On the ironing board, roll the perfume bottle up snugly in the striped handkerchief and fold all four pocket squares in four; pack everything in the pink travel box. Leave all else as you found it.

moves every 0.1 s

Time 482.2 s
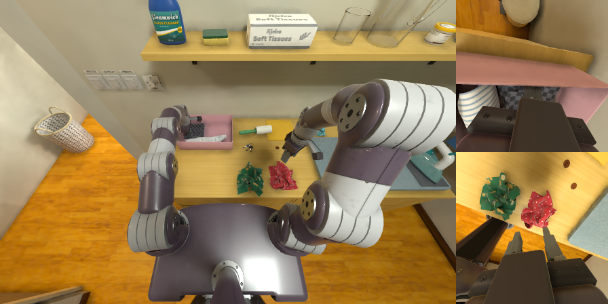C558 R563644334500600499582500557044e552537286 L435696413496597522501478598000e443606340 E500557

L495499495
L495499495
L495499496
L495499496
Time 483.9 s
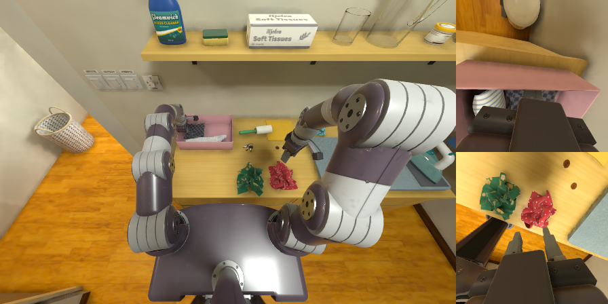C558 R563644334500600499582500557044e552537286 L432692411496597522501478598000e441600339 E500557

L509496505500500505500
L511499506500500506500
L511500505500500506500
L511499505500500506500
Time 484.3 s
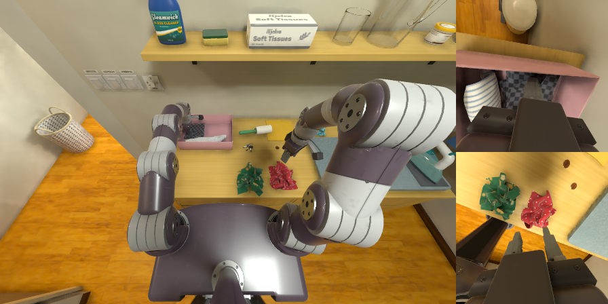C558 R563644334500600499582500557044e552538286 L436692414488597522503478598000e446602340 E500557

L510499505500500506500
L510499506500500506500
L510500505500500505500
L506503503500500503500
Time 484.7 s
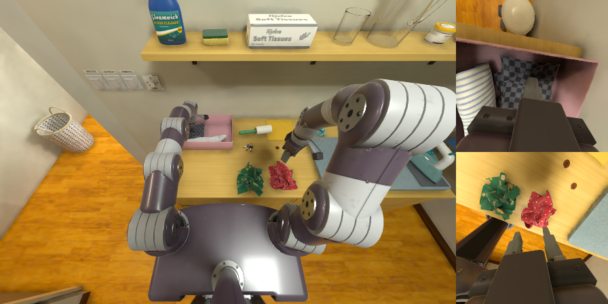C558 R563644334500600499582500557044e552537286 L440692416480596521504479598000e451607341 E500557

L502505500
L500507499
L500507498
hold
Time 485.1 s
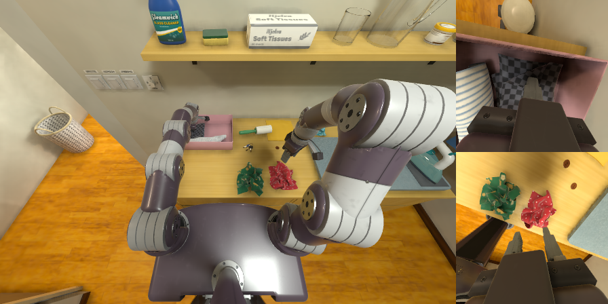C558 R563644334500600499582500557044e552537286 L440695416480596521504479598000e451610341 E500557

L500500499
hold
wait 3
L500500498
hold
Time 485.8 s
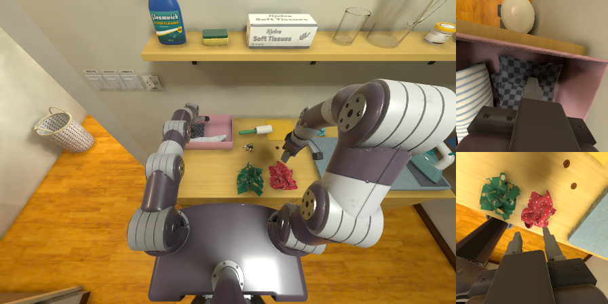C558 R563644334500600499582500557044e552537286 L440695416480596521504479598000e451610341 E500557

L500500499
hold
hold
hold
L500500498
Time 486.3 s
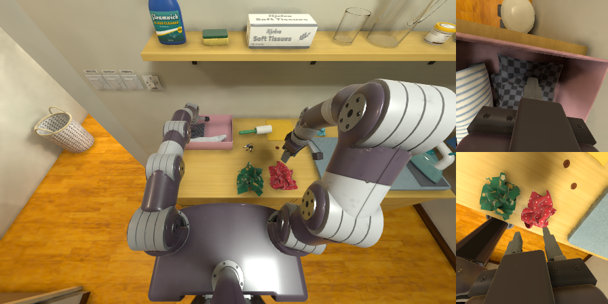C558 R563644334500600499582500557044e552537286 L440696417480596521504479598000e451611341 E500557

hold
hold
L500500499
hold
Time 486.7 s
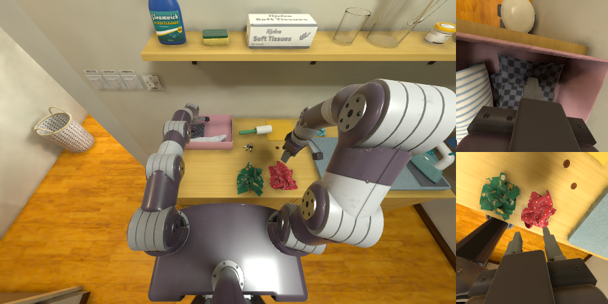C558 R563644334500600499582500557044e552537286 L440696417480596521504479598000e451611341 E500557

hold
hold
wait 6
L499498498
L498498497
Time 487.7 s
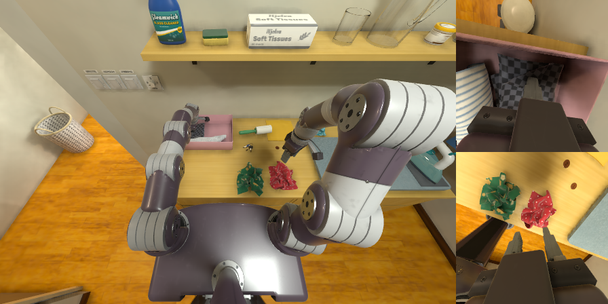C558 R563644334500600499582500557044e552537286 L440696416480596522504479598000e451611341 E500557

L496498496
L496499496
L496498497
L496499496
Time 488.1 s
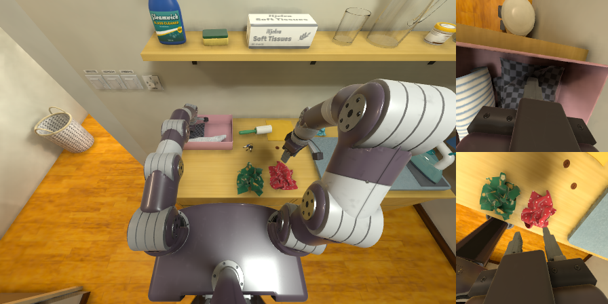C558 R563644334500600499582500557044e552537286 L439696415480596522504479598000e451609341 E500557

L495499496
L495499496
L496499496
L496499496
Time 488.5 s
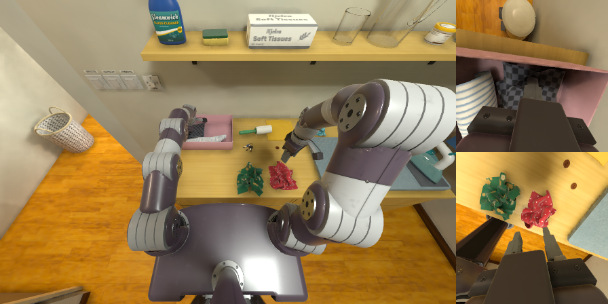C558 R563644334500600499582500557044e552537286 L437696414480596522504479598000e450607341 E500557

L496499496
L497499497
hold
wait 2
L499499498
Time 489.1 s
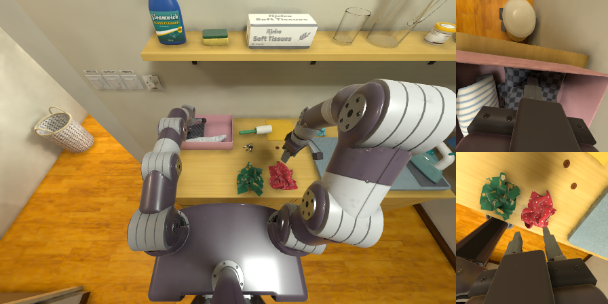C558 R563644334500600499582500557044e552537286 L436696414480596521504479598000e449607341 E500557

L497499496
L496499495
L496498495
L496499495
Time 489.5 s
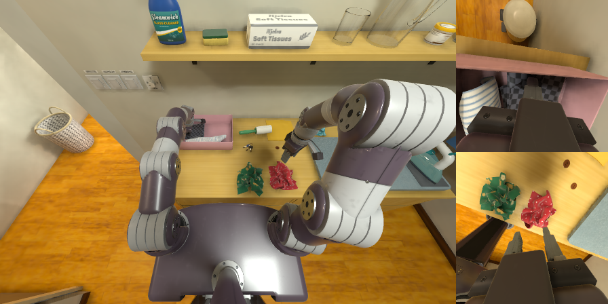C558 R563644334500600499582500557044e552537286 L434696412480596522504479598000e448605340 E500557

L495499495
L495499495
L495499495
L495499495
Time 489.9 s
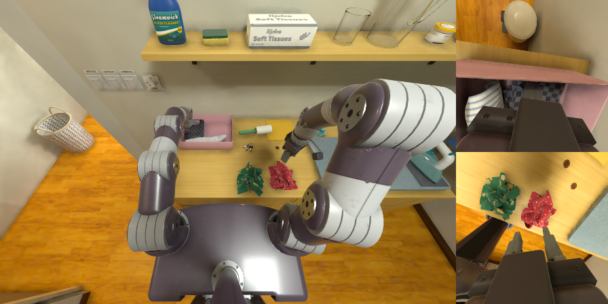C558 R563644334500600499582500557044e552538286 L432696411480596522504479598000e447603340 E500557

L496499495
L496499494
L496499495
L497499496
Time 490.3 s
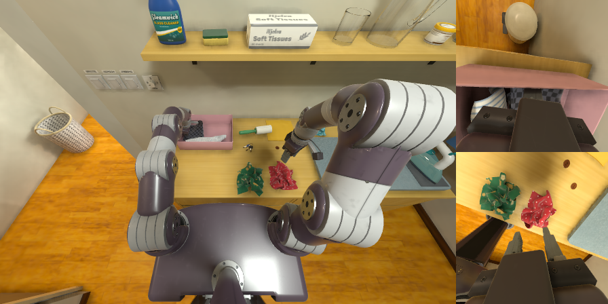C558 R563644334500600499582500557044e552537286 L431696409480596522504479598000e446601339 E500557

hold
hold
hold
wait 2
L499498498
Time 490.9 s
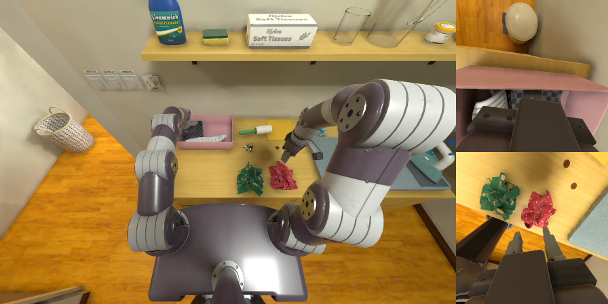C558 R563644334500600499582500557044e552537286 L430696409480596521504479598000e446601339 E500557

L499497496
L500495496
L500494496
L500493496
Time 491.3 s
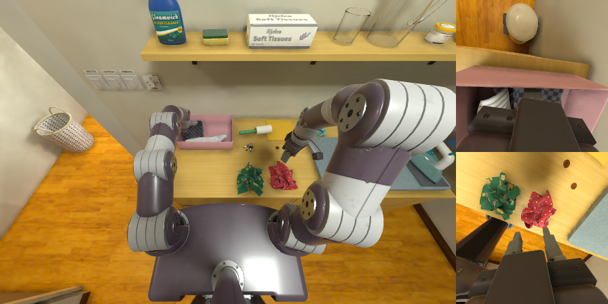C558 R563644334500600499582500557044e552537286 L430694407480596522504479598000e446598339 E500557

L500492495
L500490496
L500488497
L501487498
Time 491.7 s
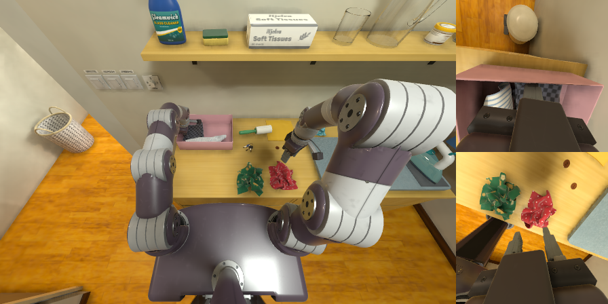C558 R563644334500600499582500557044e552538286 L430690406480596522504479598000e446594338 E500557

L501486498
L501484500
L501484500
L501489500
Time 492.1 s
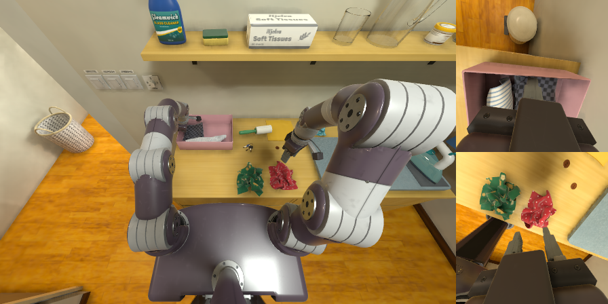C558 R563644334500600499582500557044e552538286 L431684406480596522504479598000e446590337 E500557

hold
hold
hold
L511504508
L520509517500500501500
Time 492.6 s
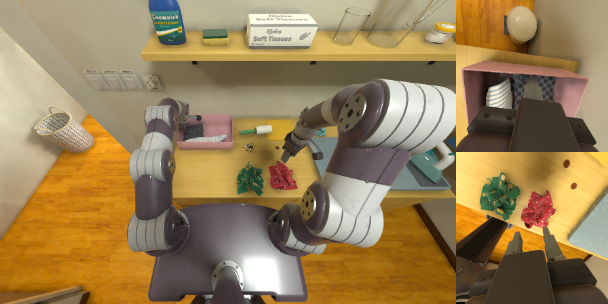C558 R563644334500600500582500557044e552538286 L432684408480596521504479598000e447591338 E500557

L521511518
L516512514
L511512509
L506513505
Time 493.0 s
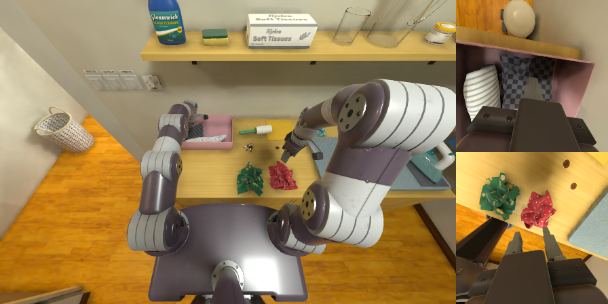C558 R563644334500600499582500557044e552537286 L439690414479596521504480598000e451603340 E500557

L503514503
L502514501
L501508500
hold
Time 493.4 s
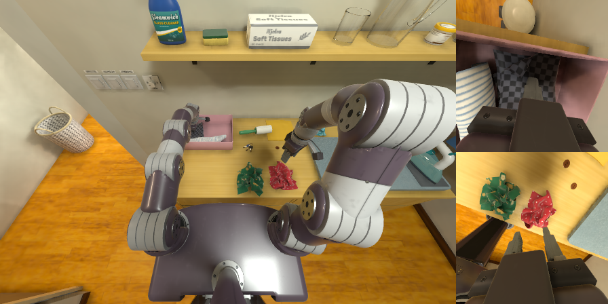C558 R563644334500600499582500557044e552537286 L441695415479596521504479598000e452610341 E500557

L500499499
hold
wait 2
L500500499
hold
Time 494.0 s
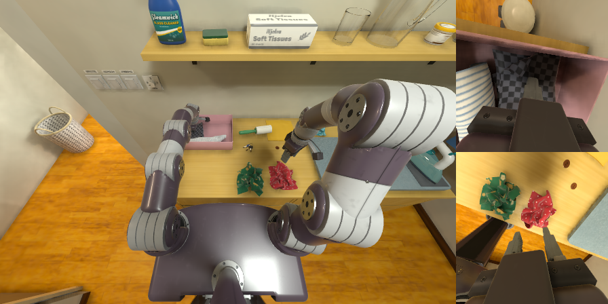C558 R563644334500600499582500557044e552537286 L441696416479595521505479598000e452610341 E500557

hold
L499499499
L499500499
hold
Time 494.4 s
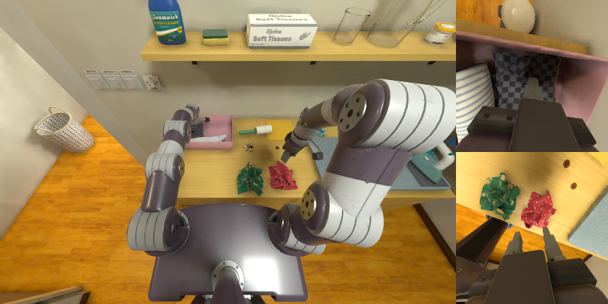C558 R563644334500600499582500557044e552537286 L440696416479595521505479598000e452610341 E500557

hold
L500500499
hold
hold
hold
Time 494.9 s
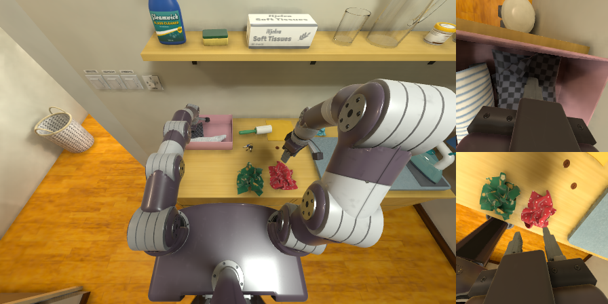C558 R563644334500600499582500557044e552537286 L440696416479595521505479598000e452611341 E500557

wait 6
L501499499
L503499499
L504499500
L504499501
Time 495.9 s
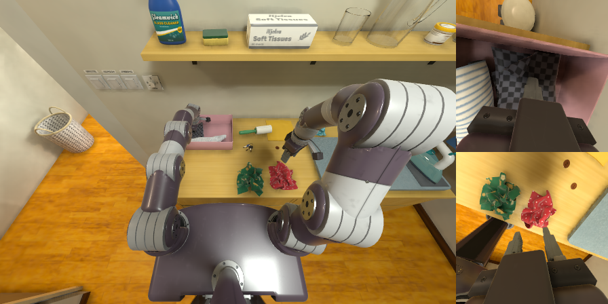C558 R563644334500600499582500557044e552538286 L442696416479595521505479598000e452611341 E500557

L504500501
L505500501
L505499500
L505500500
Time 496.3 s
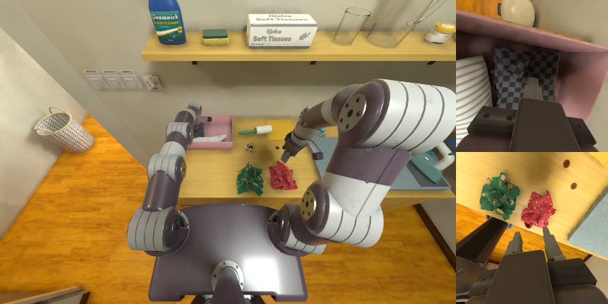C558 R563644334500600499582500557044e552537286 L444696417479595521505479598000e453613341 E500557

L505500501
L505499501
hold
L501499499
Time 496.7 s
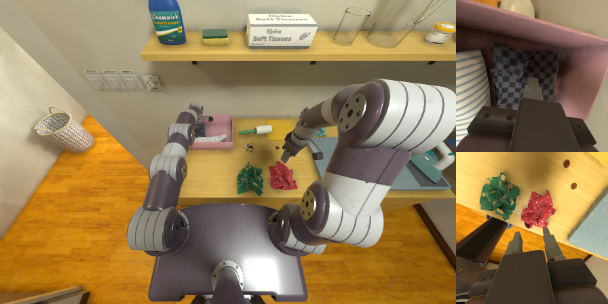C558 R563644334500600499582500557044e552538286 L445696418479595521505479598000e454615341 E500557

hold
hold
L500500499
hold
L500497499
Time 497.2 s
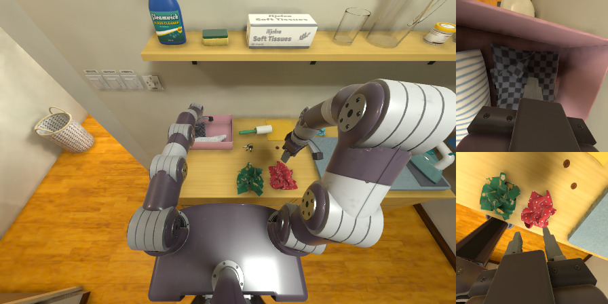C558 R563644334500600500582500557044e552537286 L445696418479595521505479598000e455615341 E500557

L501493499
L501494497501499497500
L500497493501499494500
L498499490500500493500
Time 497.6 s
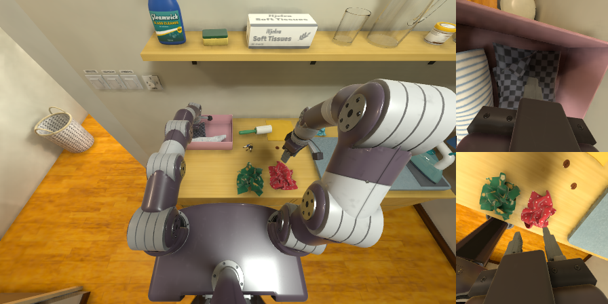C558 R563644334500600499582500557044e552538286 L446695416484596522503478598000e453610341 E500557

L498500489500500493500
L499500489500500493500
L499500490500500493500
L498500492500500495500
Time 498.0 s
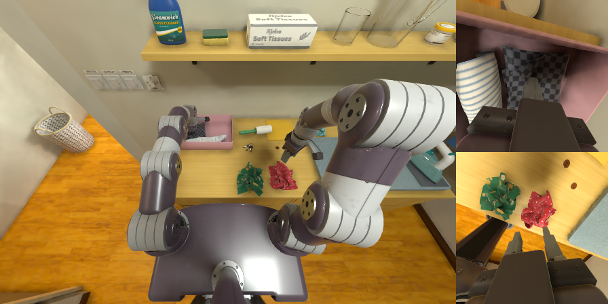C558 R563644334500600499582500557044e552537286 L445696412494597522501478598000e450604340 E500557

L495500493
L493499494
L493499496
L494500495
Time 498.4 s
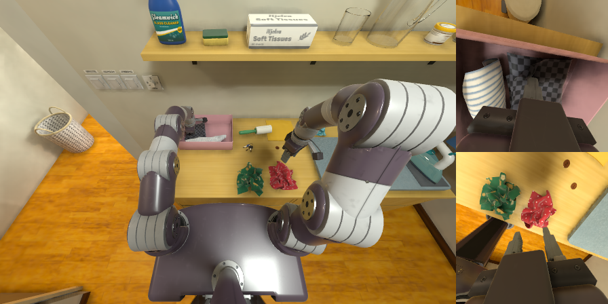C558 R563644334500600499582500557044e552537286 L443696411495597522500478598000e448602340 E500557

L494500495
L493499496
L492499495
L492499495
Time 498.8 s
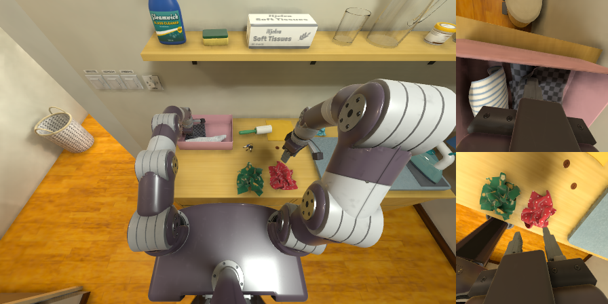C558 R563644334500600499582500557044e552537286 L439696409495597522500478598000e446600339 E500557

L493499495
L493499495
L493499495
L493499495
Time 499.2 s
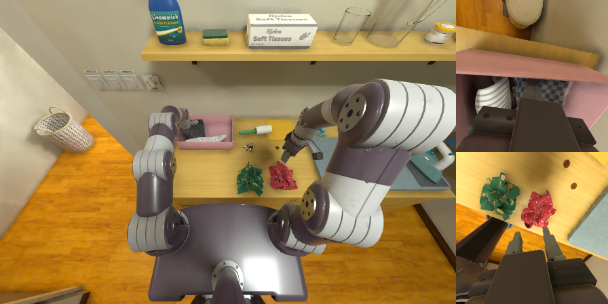C558 R563644334500600499582500557044e552538286 L436696407495597522500478598000e444599339 E500557

L493499495
L492499495
L492499495
L493499495
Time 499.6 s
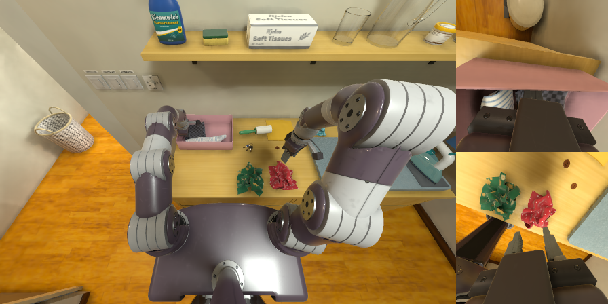C558 R563644334500600499582500557044e552538286 L433696406495597522500478598000e443598338 E500557

L493499495
L494496496
L497491497
L499488498
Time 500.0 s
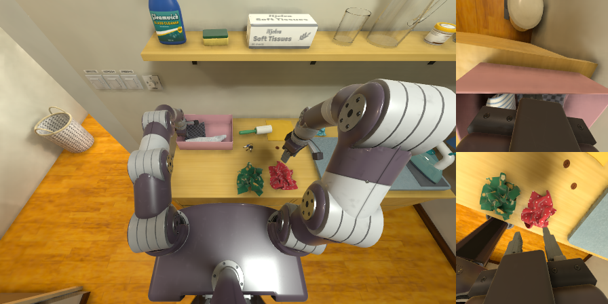C558 R563644334500600499582500557044e552538286 L431694405495597522500478598000e441595337 E500557

L499487498
L500487499
L502485500
L504485501
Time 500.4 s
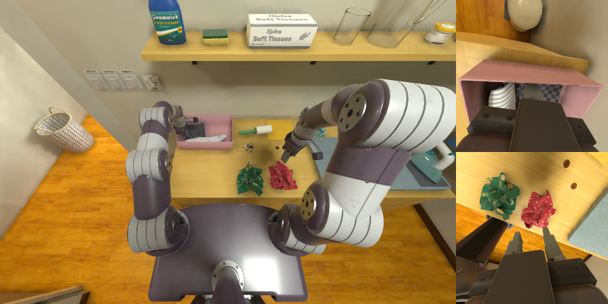C558 R563644334500600499582500557044e552538286 L432688405495597522500478598000e441591337 E500557

L504484501
L503489500
hold
hold
hold
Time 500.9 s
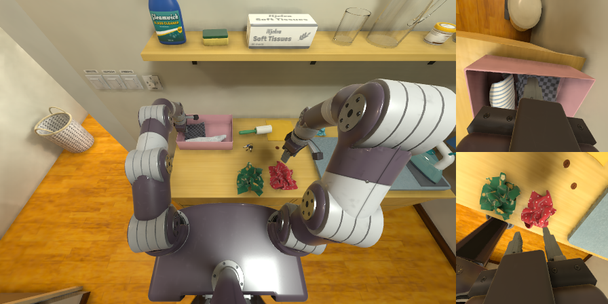C558 R563644334500600499582500557044e552538286 L433685405495597522500478598000e442589336 E500557

R498500499 L502486496500505500520
R496501499500501500500 L505474492499510500500
R496501499 L507469490499512500500
R495501499501501500500 L508472490499512500500
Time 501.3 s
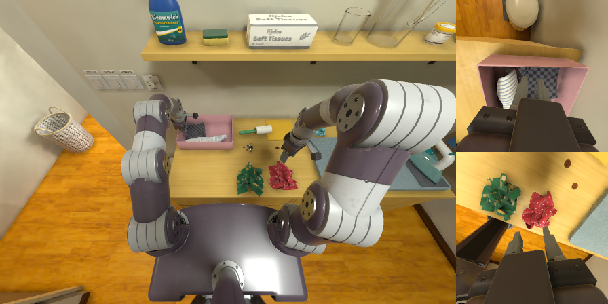C558 R562645334500600499583500556044e552538286 L434677403497598522512479597020e443581333 E500557

R494501500501501500500 L508477491499512500500
R494501500500501500503 L508482492498512500520
R493502500500502500500 L508487493498514501500
R492502500500503500495 L508491493499517502500
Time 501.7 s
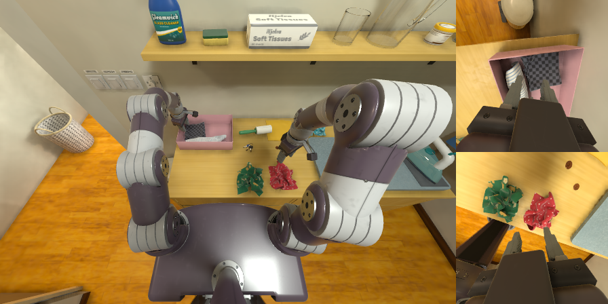C558 R559646334500600500584500554047e551538287 L438669400500598520530480593040e444574330 E500557

R491502500500503500500 L508493493499519502500
R491503499501502501500 L508493493499518503500
R490503500501502501500 L509494492499518503500
R489503500500503500500 L510494493499519503500
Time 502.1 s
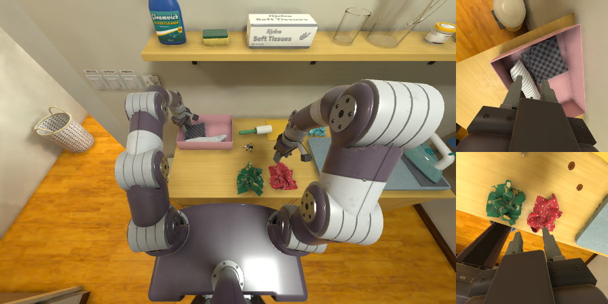C558 R555647335500600500586500551042e550538288 L441666397501598519555483582040e445571328 E500557

R488504500500503500500 L510495493498519503500
R488504500500503500500 L509495494498518503500
R487504500500503501500 L509495494499518503500
R487504500500503501500 L509495494499519503500
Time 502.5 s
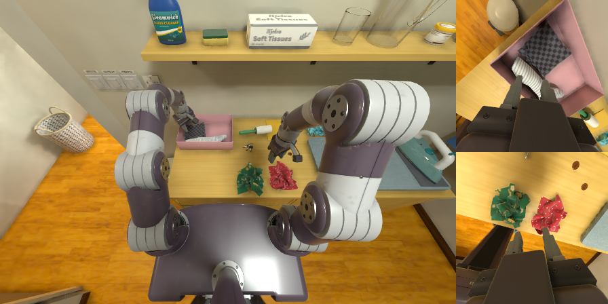C558 R550649335500600500588500547042e548539289 L445664395502599517576488564040e447569327 E500557

R486504500501502500500 L510496493499519503500
R486504501501502500500 L510496493499518503500
R486504500500503500500 L510496494499518503500
R486504500500503501500 L510496494499518502500
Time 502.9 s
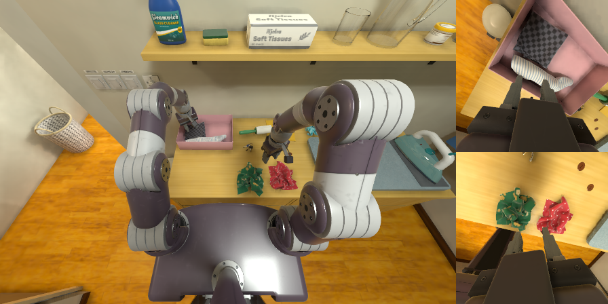C558 R544651336501600500590499543042e545540291 L449663393502599515591492540040e450567326 E500557

R486505501500503501500 L510497494498518502500
R485505501 L510497494499518503500
R485504500500502500500 L510497495499519503500
R486504499500503500500 L510497494499519503500
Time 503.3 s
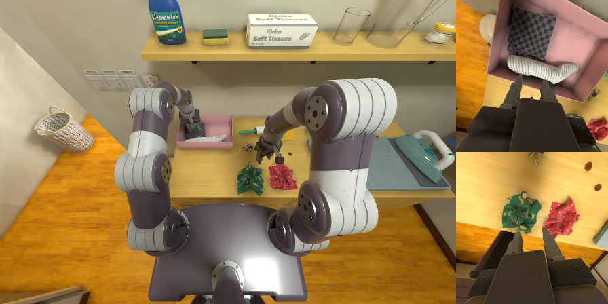C558 R538653336501600500592500540042e543541293 L454662391502599513599497513040e452566325 E500557

R486505500501503501500 L510498494499518503500
R486505501501503501500 L510499494499518503500
R486504500500503501500 L511499494499519503500
R486504500500502500500 L511498494499518503505
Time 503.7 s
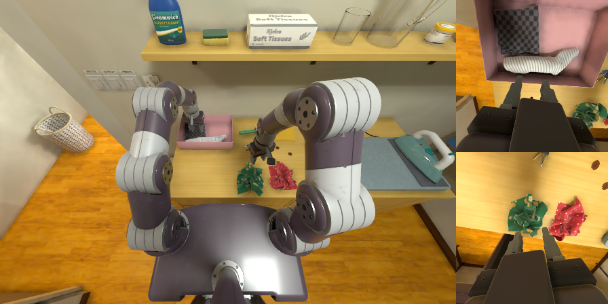C558 R532656337500600500593500536042e540543296 L458662389500599511599501485040e455565325 E500557

R487505500500502500500 L511498494499518502500
R487505500500503501500 L511499494499519501500
R487505500500503501500 L511499494499519501497
R487505500501503500500 L511499494499518501500
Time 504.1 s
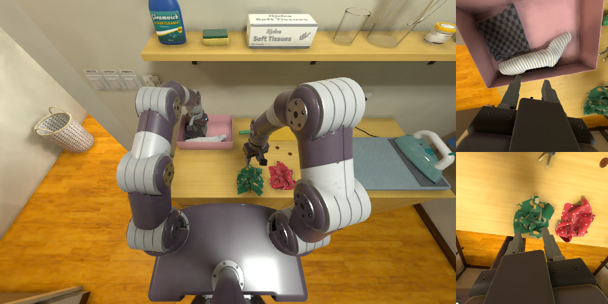C558 R526658337500600499595500532042e537544298 L463661386501600509591503458043e457565324 E500557

R486504500501503500500 L511499495499518501500
R487504500500503501500 L511499495499519501500
R487505500500502501500 L511499494498519501500
R487505500500502500500 L512500494498519501500
